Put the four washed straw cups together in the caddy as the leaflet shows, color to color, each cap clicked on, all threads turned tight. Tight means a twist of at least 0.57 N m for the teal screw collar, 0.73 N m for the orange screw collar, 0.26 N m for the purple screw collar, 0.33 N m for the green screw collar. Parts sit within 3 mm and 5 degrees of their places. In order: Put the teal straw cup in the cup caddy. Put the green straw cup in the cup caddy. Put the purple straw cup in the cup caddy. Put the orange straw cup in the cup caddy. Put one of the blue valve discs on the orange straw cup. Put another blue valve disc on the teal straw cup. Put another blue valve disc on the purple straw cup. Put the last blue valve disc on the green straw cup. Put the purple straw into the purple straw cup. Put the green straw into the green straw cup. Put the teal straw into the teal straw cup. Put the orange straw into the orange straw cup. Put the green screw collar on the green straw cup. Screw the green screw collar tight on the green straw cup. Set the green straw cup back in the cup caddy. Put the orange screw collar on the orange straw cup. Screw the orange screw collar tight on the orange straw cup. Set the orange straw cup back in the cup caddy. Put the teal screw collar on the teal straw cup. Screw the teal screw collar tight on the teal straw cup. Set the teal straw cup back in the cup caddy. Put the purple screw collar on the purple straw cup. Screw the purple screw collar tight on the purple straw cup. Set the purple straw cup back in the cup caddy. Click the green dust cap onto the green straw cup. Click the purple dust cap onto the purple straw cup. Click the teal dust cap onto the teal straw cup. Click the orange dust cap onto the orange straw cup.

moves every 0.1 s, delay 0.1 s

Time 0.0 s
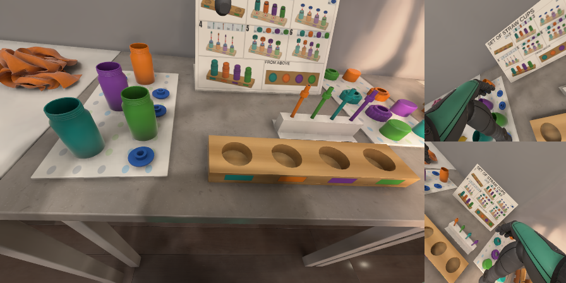C546 R595493316500600500473500596096t515488623i521606624m504606625r487607622l472604602e621505238 L497507320500600500527500404096t515512623i521394624m504394625r487393622l472396602e431484259 E483527

hold
R500498499 L500498499
R500494498e502498502 L500494499e500500503
R500489498e503494503 L500489498e501498505
R501486498501500500500e504488501 L501484498501500500500e501494503
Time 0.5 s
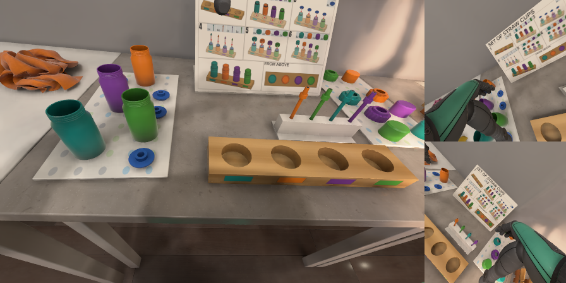C545 R595493317500600500473500596096t515488623i521606624m504606625r487607622l472604602e621506239 L497507321500600500528500404096t515512623i521394624m504394625r487393622l472396602e431486260 E483527

R501483498e504484499 L501482498e502490501
R500479498e503479498 L500479498e503485499
R500476499e502474498 L500476499e504484499
R500473500e501471497 L500473500e505483498
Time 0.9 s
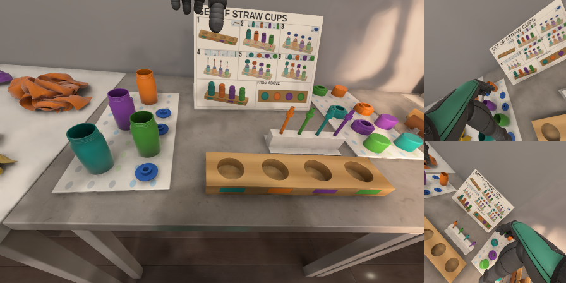C542 R593495322500600501472499596096t515488623i521606624m504606625r487607622l472604602e621508246 L495509326500600501528501404096t515512623i521394624m504394625r487393622l472396602e430492266 E483527

R500474500e501472496 L500475500e505482497
R500478500e502476496 L500479500e503483497
R500479500e502476495 L500479500e503483497
R500479500e502475495 L500478500e503482496
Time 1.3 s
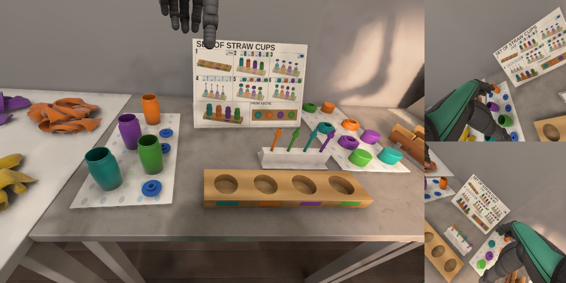C539 R591497329500600501472499596096t515488623i521606624m504606625r487607622l472604602e620509250 L493511332500600501528501404096t515512623i521394624m504394625r487393622l472396602e431497270 E483527

R500479500e502475496 L500479500e503482496
R500478500e502475496 L500479500e503481496
R499478500e501475495 L500479500e503481496
R499480500e501476496 L500480500e503482496
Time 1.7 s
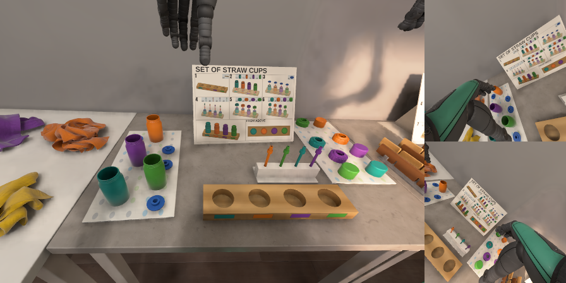C536 R590500334500600501472499596096t515488623i521606624m504606625r487607622l472604602e619511254 L491513337500600501529501404096t515512623i521394624m504394625r487393622l472396602e431501274 E483527

R500480500e501476496 L500480500e503483497
R500478501e501475496 L499478500e503482497
R500477501e500474496 L499478500e503481496
R500479500e500476496 L500480500e503483497
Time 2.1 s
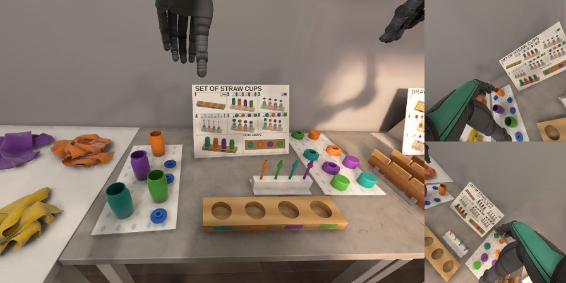C534 R588501339500600501472499596096t515488623i521606624m504606625r487607622l472604602e617509257 L490515342500600501529501404096t515512623i521394624m504394625r487393622l472396602e431503277 E483527

R499482500e501479497 L500481501e503484497
R500481500e501478497 L500480501e503483497
R500480501e500476497 L500479500e503483498
R500478500e500475497 L500480500e503483498
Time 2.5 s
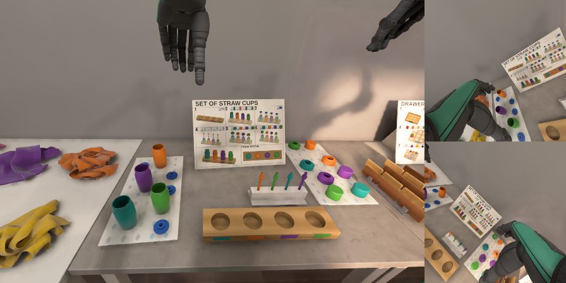C532 R587503343500600501471499596096t515488623i521606624m504606625r487607622l472604602e616509260 L488517346500600501529501404096t515512623i521394624m504394625r487393622l472396602e431506279 E483527

R499479500e500477498 L500480500e503483498
R499481500e500478498 L500480500e503484498
R500482501e500479499 L499482501e503485499
R500481501e500479499 L499482501e503485499
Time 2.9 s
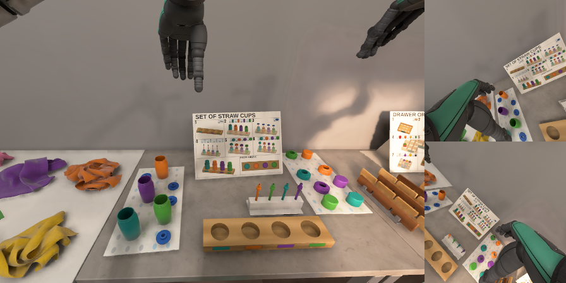C530 R585504347500600501471499596096t515488623i521606624m504606625r487607622l472604602e615508262 L487518349500600501529501404096t515512623i521394624m504394625r487393622l472396602e432509282 E483527

R500481501e500479499 L500481501e503485499
R500482500e500479499 L500482500e503485500
R500481500e500479500 L500482500e503486500
R499481500499500500500e500480501 L500482500e504487501
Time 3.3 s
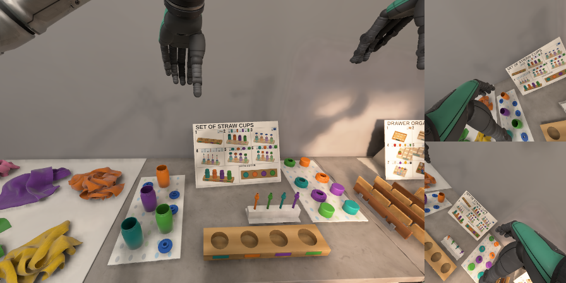C529 R585505349500600501471499596096t515488623i521606624m504606625r487607622l472604602e615509264 L487519352500600501529501404096t515512623i521394624m504394625r487393622l472396602e432512283 E483527

R499483501e501481501 L500483501e503487501
R500488501e503485500 L499487501e501489502
R500492501e503491500 L499491500e501495502
R500496500 L500496500e503501503
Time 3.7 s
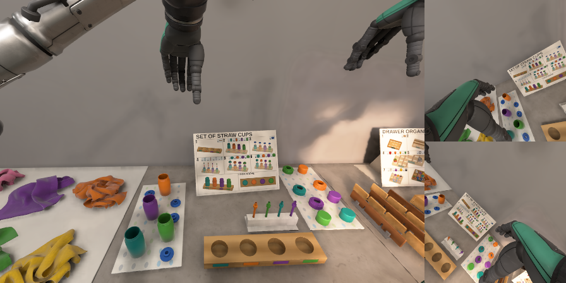C528 R584508351500600500471500596096t515488623i521606624m504606625r487607622l472604602e615510266 L486521354500600501529501404096t515512623i521394624m504394625r487393622l472396602e433516286 E483527

L500500500499500500500e503504502
L500499500
hold
hold
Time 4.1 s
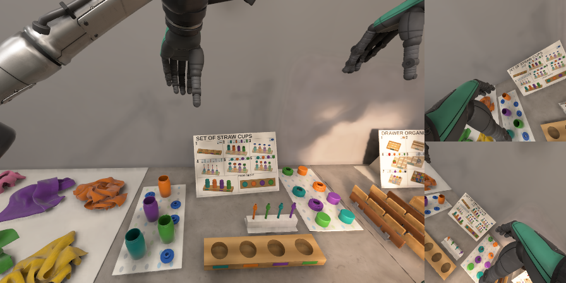C528 R584508351500600500471500596096t515488623i521606624m504606625r487607622l472604602e615511266 L486522354500600500529500404096t515512623i521394624m504394625r487393622l472396602e434517287 E483527

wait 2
R501500500
R504504501500501501500
R506508501500502502500e503507498
R508512501500502502500e504508496
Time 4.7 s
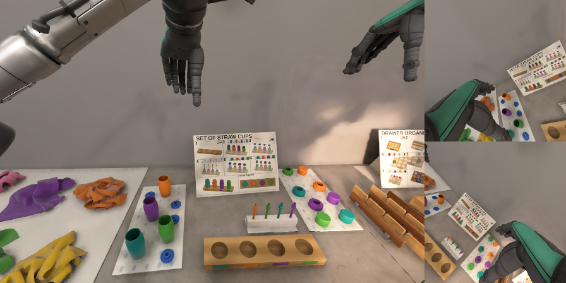C528 R585510352499600500473500596096t515488623i521606624m504606625r487607622l472604602e616512266 L486522354500600500529500404096t515512623i521394624m504394625r487393622l472396602e434517286 E483527

R509516502499502502500e505510496
R508519503499502503500e506513498
R506523504499502503500e506517499
R503527505499501503500e506519500
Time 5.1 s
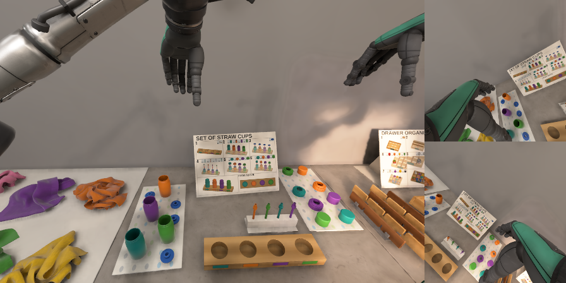C528 R588517353495600499475500597096t515488623i521606624m504606625r487607622l472604602e618516265 L486522354500600500529500404096t515512623i521394624m504394625r487393622l472396602e434517287 E483527

R498530506499500503500e505519502
R493530508498499504500e504520504
R487532508498497504500e503521506
R480531509499496503500e501520511
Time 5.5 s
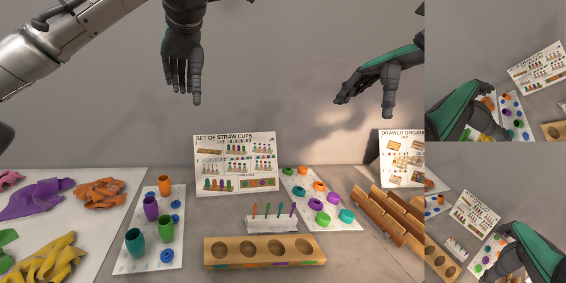C528 R586533356489599496474501596096t515488623i521606624m504606625r487607622l472604602e620527266 L486522354500600500529500404096t515512623i521394624m504394625r487393622l472396602e434517286 E483527

R473529509500494502500e500520513
R467528508500493502500e499519516
R461525508500492501500
R458522506500491500500
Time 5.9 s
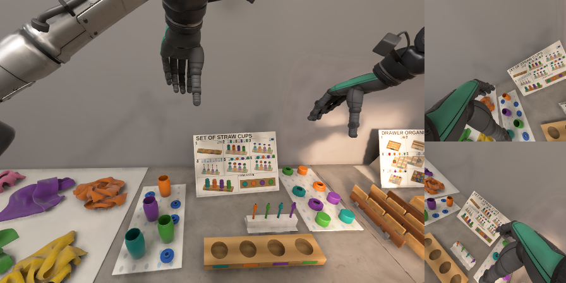C528 R572545360487599495464500593096t515488623i521606624m504606625r487607622l472604602e619535273 L486522354500600500529500404096t515512623i521394624m504394625r487393622l472396602e434517286 E483527

R457519504501491499500
R457515502502491498500e492508519
R458512500502491498500e492501517 Le499499499
R461510498502491497500e493496514 Le499499499
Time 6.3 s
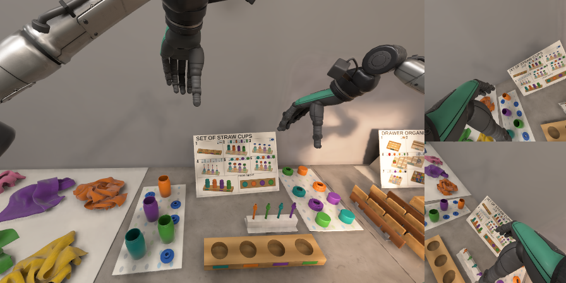C528 R554553362490599495452500588096t515488623i521606624m504606625r487607622l472604602e616539281 L486522354500600500529500404096t515512623i521394624m504394625r487393622l472396602e434517286 E483527

R462509496503491496500e491496514
R467507495503492496500e493495513 Le500499499
R474506495502493497500e493495510
R479505496502494497500e494495507
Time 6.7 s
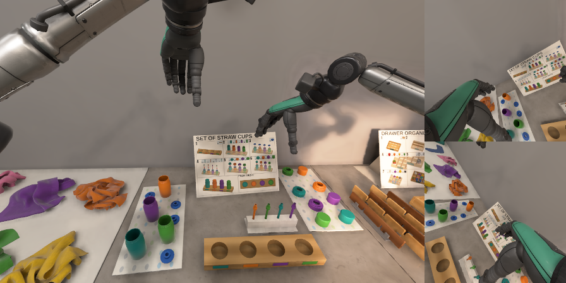C528 R541555360496600498442499582096t515488623i521606624m504606625r487607622l472604602e614537286 L486522354500600500529500404096t515512623i521394624m504394625r487393622l472396602e434516286 E483527

R483504496502496497500e496495506
R488502497502497498500e497496504
R493502498e498497502
R497500498500499500500
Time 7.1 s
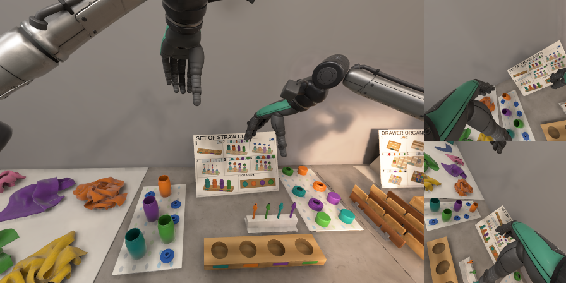C528 R534557359500600500437500578096t515488623i521606624m504606625r487607622l472604602e612534289 L486522354500600500529500404096t515512623i521394624m504394625r487393622l472396602e434516286 E483527

R499500499
hold
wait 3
Ri501500500r500494501l500499500
Ri502500500m501500500r500467498l502482507
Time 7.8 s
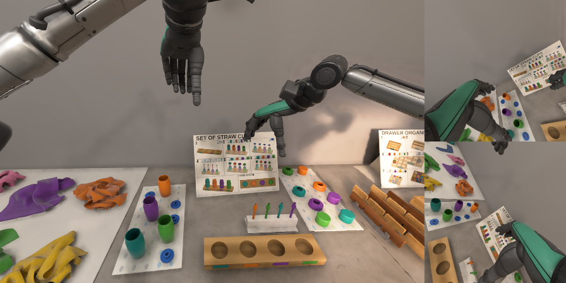C528 R534557359500600500437500578096t515488623i521606624m504606625r487607622l472604602e612534289 L486522354500600500529500404096t515512623i521394624m504394625r487393622l472396602e434516286 E483527

Rm502500500r502438474l505451500
Ri502500500m502500500r502445453l507438474
Rr503469452l505456455
Rl503484459
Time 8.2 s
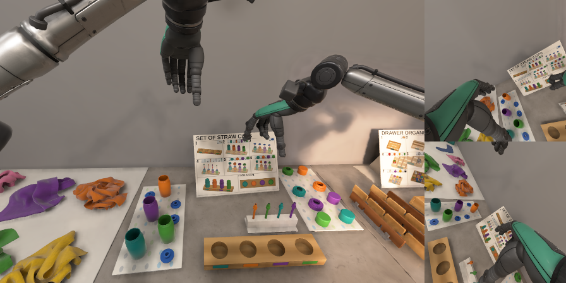C528 R534557359500600500437500578096t515488623i524605624m506606625r490542587l477544591e612534289 L486522354500600500529500404096t515512623i521394624m504394625r487393622l472396602e434516286 E483527

Rr500499491l500499480
Rr501500497
R497501499t500505501i500492501m500495500r500501496l501501497
R491505498t500510501i500487501m500489500r500501496
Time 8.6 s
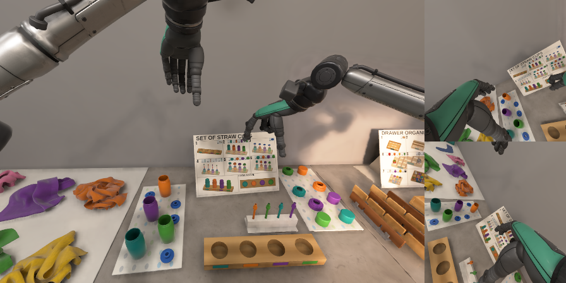C528 R534557359500600500437500578096t515488623i524605624m506606625r490540570l478538561e611534289 L486522354500600500529500404096t515512623i521394624m504394625r487393622l472396602e434516286 E483527

R483511497500499500500t500508501i500493500m500488500
R474517496t500506500i500496500m500495500
R466522495500499500500t500503500
R459527493500498500500t500508501i500495501m500497500r500500499
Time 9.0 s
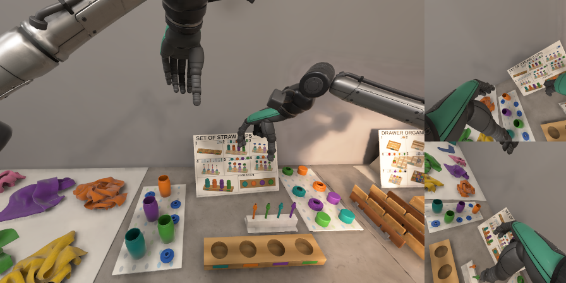C528 R525563357500600500436500577082t515498624i524594625m506595625r490540566l479539559e608535294 L486522354500600500529500404096t515512623i521394624m504394625r487393622l472396602e433516286 E483527

R456529492t500502500i500498500m500498500
R455530492501498500500t500505500i500498500m500498500
R455529492501498500500t500512500i499495500m500495500r500500498l500500498e475502525
R455530492t500499500i500501500m500499500r500500501l500500501e472501524
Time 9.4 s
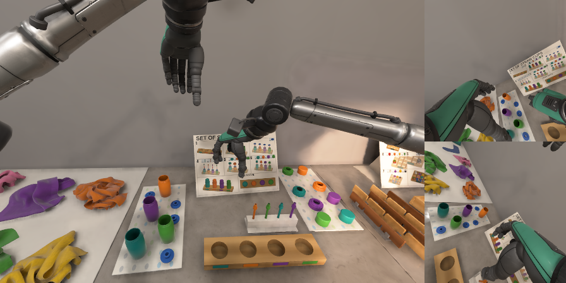C528 R506576354500600500434500575074t515503625i524591626m506593625r490540566l479539559e598536304 L486522354500600500529500404096t515512623i521394624m504394625r487393622l472396602e434516286 E483527

R455529493500499500500r500500501
R455530492500498500500
R455529492
R456530492500498501500
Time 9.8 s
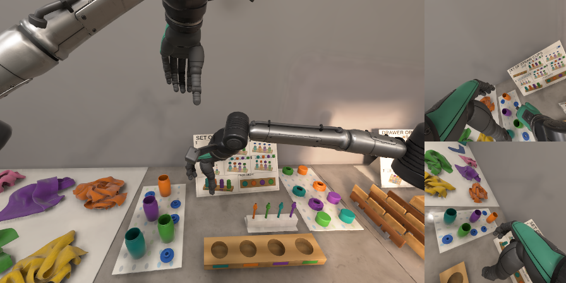C528 R486589351501600500432501574075t515502625i524592626m506592625r490540566l479539560e583539314 L486521354500600500529500404096t515512623i521394624m504394625r487393622l472396602e434516286 E483527

R456530493
R455530492501498500500e458511514
R455530492
R455529493501499501500
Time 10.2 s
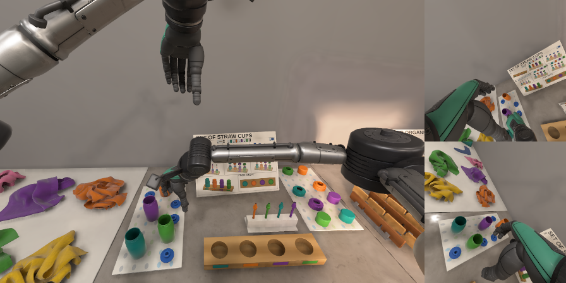C528 R466602348501600500430501572076t515502625i524592626m506592625r490540566l479539560e565544321 L486521354500600500529500404096t515512623i521394624m504394625r487393622l472396602e434516286 E483527

R456530493500498501500
R456530493
R458528493501499500500e456514498
R462525494501499500500e460512495
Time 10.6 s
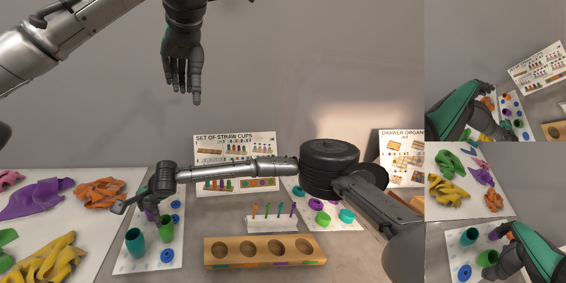C528 R447615345501600499429501570076t515502625i524592626m506592625r490540566l479539560e546552321 L486522354500600500529500404096t515512623i521394624m504394625r487393622l472396602e434516286 E483527

R470520495e469511494
R479514497500499501500
R488509499
R495503500
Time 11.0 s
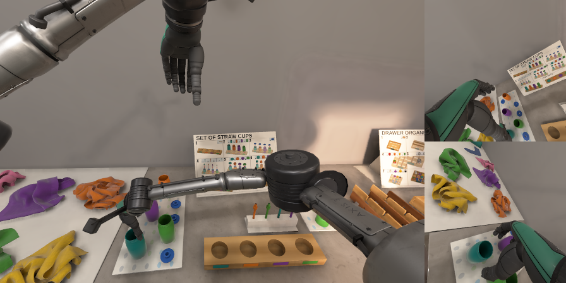C528 R435623343501600500427501569076t515502625i524592626m506592625r490540566l479539560e535556319 L486522354500600500529500404096t515512623i521394624m504394625r487393622l472396602e434516286 E483527

hold
hold
hold
hold
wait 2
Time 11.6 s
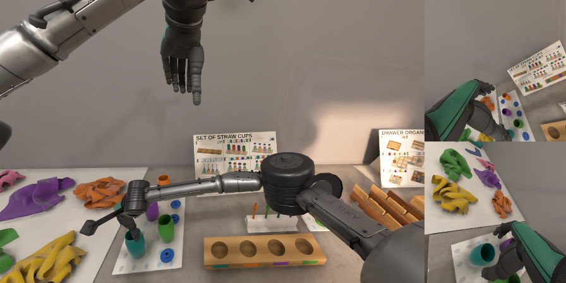C528 R434624343500600500427500569076t515502625i524592626m506592625r490540566l479539560e535556319 L486521354500600500529500404096t515512623i521394624m504394625r487393622l472396602e434516286 E483527

R501505501t500504500i500496500m500496500
R501511503
R501518502t500501500i500501500m501500500
R501522501t500508500i500497500m500496500r500500499l500500499
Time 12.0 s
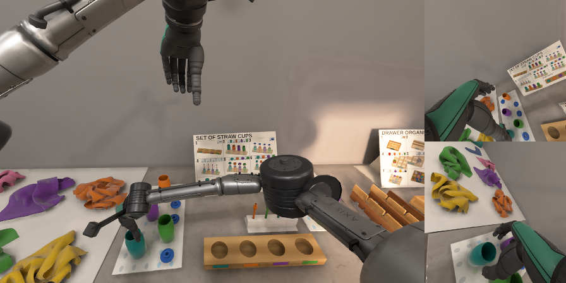C528 R434628344500600500427500569070t515505625i524589626m506589625r490540566l479539560e534559318 L486521354500600500529500404096t515512623i521394624m504394625r487393622l472396602e434516286 E483527

R500523500t500501500i500499500m500499500
R500520499t500506500i500497500m500496500
R500516499t500498500m500501500
R500512500t500498500l500500501
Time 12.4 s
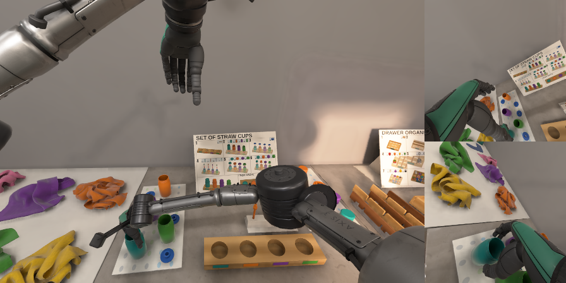C528 R434637344500600500427500569063t515509625i524587626m506587625r490540566l479539559e533563316 L486521354500600500529500404096t515512623i521394624m504394625r487393622l472396602e434516286 E483527

Rm500501500
R500501500
Ri500501500
hold
Rr500500501
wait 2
Rt500504500i500496500m500495500
hold
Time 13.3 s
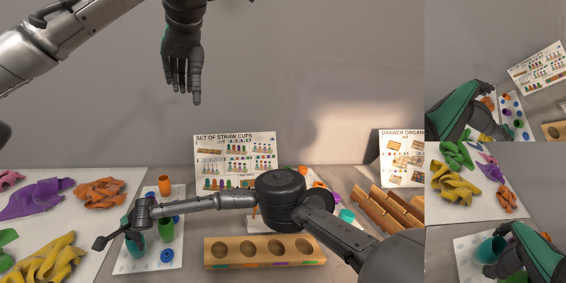C528 R434639344500600500427500569067t515506625i524588626m506588625r490540566l478539560e533564316 L486521354500600500529500404096t515512623i521394624m504394625r487393622l472396602e434516286 E483527

Rm500495500
Rt500503500i500496500m500495500
Rt500503500i500496500m500495500
Rt500503500i500496500m500495500
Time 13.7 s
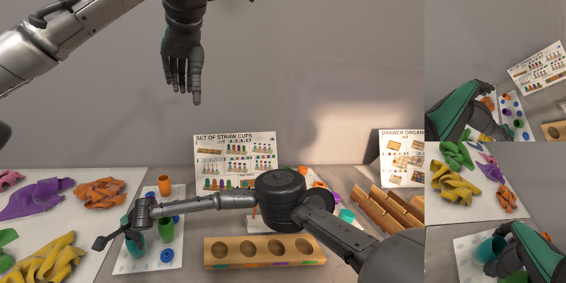C528 R434639344500600500427500569056t515511625i524583626m506581625r490540566l478539560e533564316 L486521354500600500529500404096t515512623i521394624m504394625r487393622l472396602e434516286 E483527

Rt500504500i500495500m500495500
Rt500499500i500495500m500499500
Ri500495500
Rt500505499i500498499m500497499r500500499l501500499
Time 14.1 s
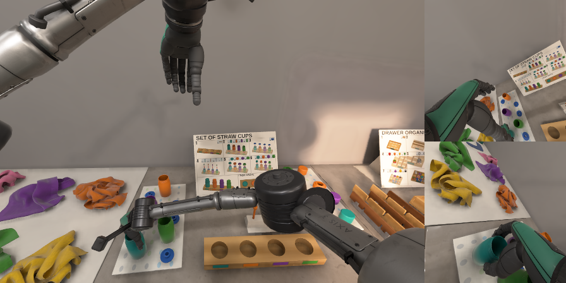C528 R434639344500600500427500569052t515511625i524578626m506578626r490540566l478539560e533564316 L486521354500600500529500404096t515512623i521394624m504394625r487393622l472396602e434516286 E483527

Rt501515498i499496499m500493498r500500497l501500498
Rt501523497i499492499m500490498l501500497
Rt501522497i499490499m500490498r500500497
Rt501523496i499488498m500488497r500500497l500500497
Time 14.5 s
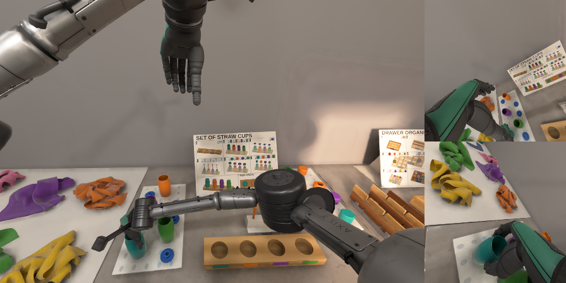C528 R434639344500600500427500569049t516514624i524578625m506577625r490540564l479540558e533564316 L486521354500600500529500404096t515512623i521394624m504394625r487393622l472396602e434516286 E483527

Ri499487498m500487497r500500497
Rr500500497l500500498
Ri499488498r500500497l501501498
R500496500e499493502
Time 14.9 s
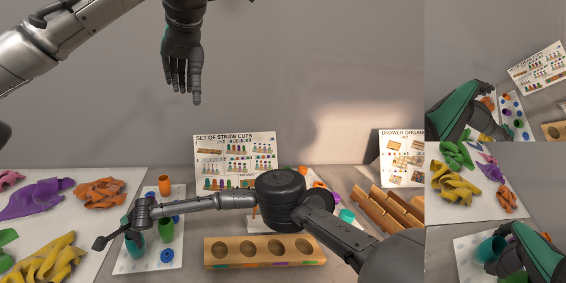C528 R434639344500600500427500569048t516514624i524577625m506576625r490540560l479540555e533564316 L486521354500600500529500404096t515512623i521394624m504394625r487393622l472396602e434516286 E483527

R500489500r500501497l500501498e501491503
R501477500
R502467499l500500498
R507458500
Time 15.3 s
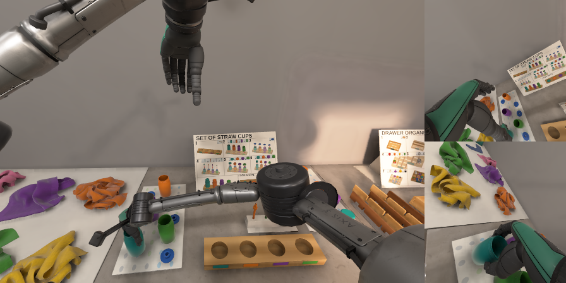C528 R435632344500600500427500569048t515514624i524577625m506576625r490541557l479541553e534561317 L486522354500600500529500404096t515512623i521394624m504394625r487393622l472396602e434516286 E483527

R514452500r499501499l500501499e519474510
R524454500
R535461499
R545474498r500502499
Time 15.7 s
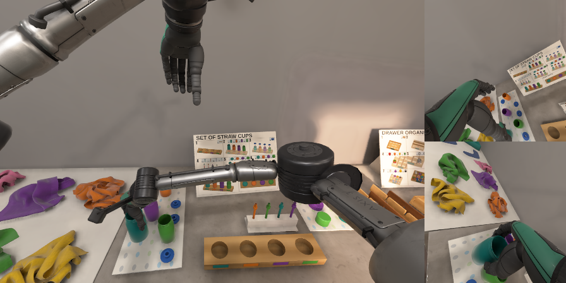C528 R442613343500600500427500569048t516514624i524577625m506576625r490541556l478542551e543551321 L486521354500600500529500404096t515512623i521394624m504394625r487393622l472396602e434516286 E483527

R552487498
R555499498e553494494
R555507498e551495490
R554514498
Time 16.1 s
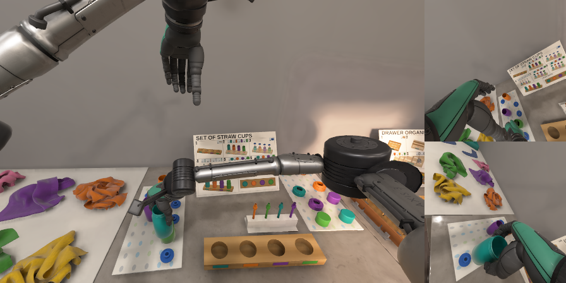C528 R467609342500600500427499569048t516514624i524577625m506576625r490543556l478542551e570547319 L486522354500600500529500404096t515512623i521394624m504394625r487393622l472396602e433516286 E483527

R553519498
R551522498500500500500
R550524498
R546524497
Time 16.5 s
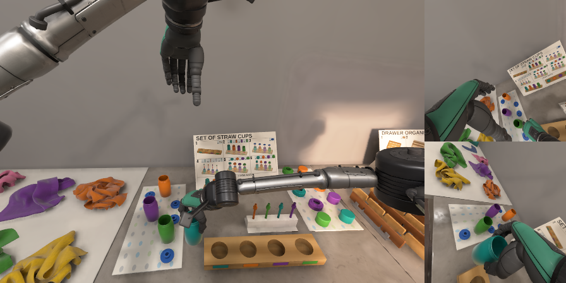C528 R490619342499600501427499569048t516514624i524577625m506576625r490543556l478542551e590550310 L486522354500600500529500404096t515512623i521394624m504394625r487393622l472396602e434516286 E483527

R540522498e527500480
R531519499
R522513499
R513508499
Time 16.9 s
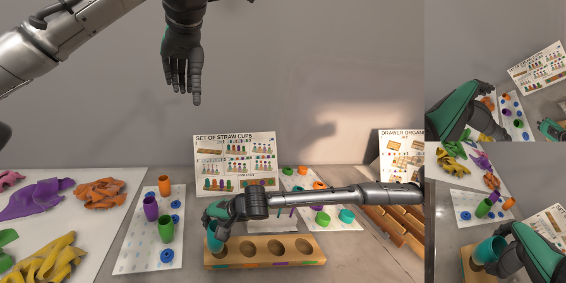C528 R503626341499600500427499569048t516514624i524577625m506576625r490543556l478542551e598550304 L486522354500600500529500404096t515512623i521394624m504394625r487393622l472396602e433516286 E483527

hold
hold
hold
hold
R500500500
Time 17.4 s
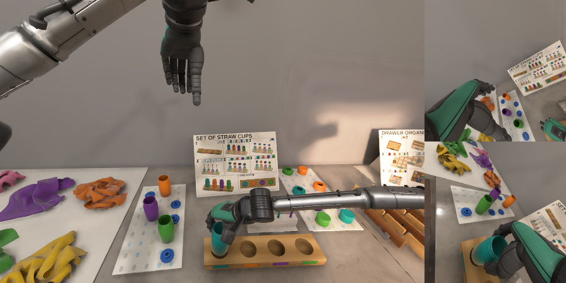C528 R505628341500600500428500569048t516514624i524577625m506576625r490543556l478542551e600550302 L486522354500600500529500404096t515512623i521394624m504394625r487393622l472396602e434516286 E483527

hold
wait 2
R500505499501500499500
R499510499502500499500
R499511500502500499500
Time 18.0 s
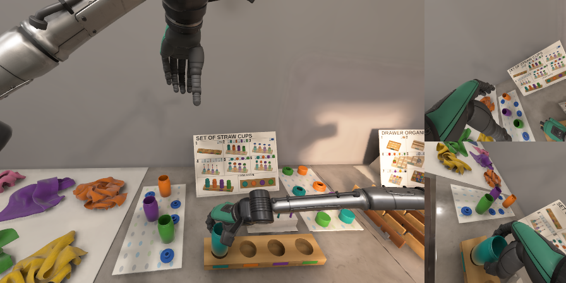C528 R505630341501600501428499569048t516514624i524577625m506576625r490543556l478542551e600551302 L486522354500600500529500404096t515512623i521394624m504394625r487393622l472396602e434516286 E483527

R500510501
R500508501
R500507500
hold
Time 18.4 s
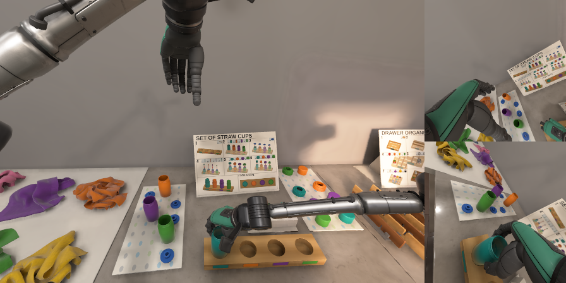C528 R505634341501600502428499569048t516514624i524577625m506576625r490543556l478542551e599553303 L486522354500600500529500404096t515512623i521394624m504394625r487393622l472396602e434516286 E483527

hold
R500499500
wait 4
R500505500
R500510500
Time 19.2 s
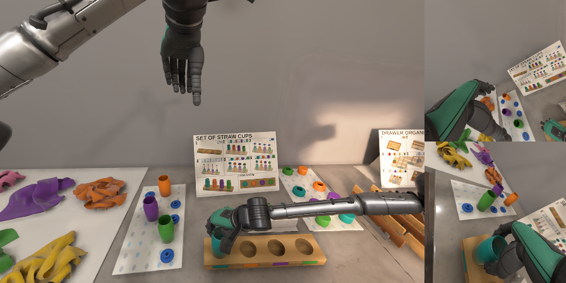C528 R505634341501600502428499569048t516514624i524577625m506576625r490543556l478542551e598554303 L486522354500600500529500404096t515512623i521394624m504394625r487393622l472396602e434516286 E483527

R500511499
R500508500
R500504500
hold
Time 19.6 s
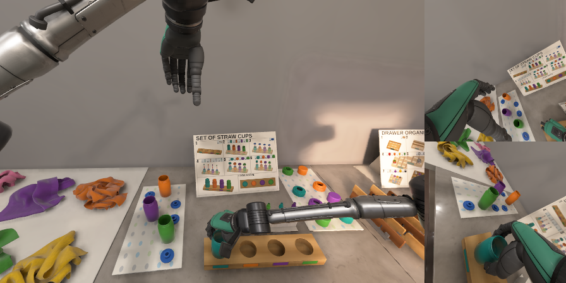C528 R505638341501600502428499569048t516514624i524577625m506576625r490543556l478542551e598555303 L486522354500600500529500404096t515512623i521394624m504394625r487393622l472396602e434516286 E483527

hold
Rt501517498i499491499m500491498
Rt500506500i500497500m500497500
Rt500499500i500501500m500501500
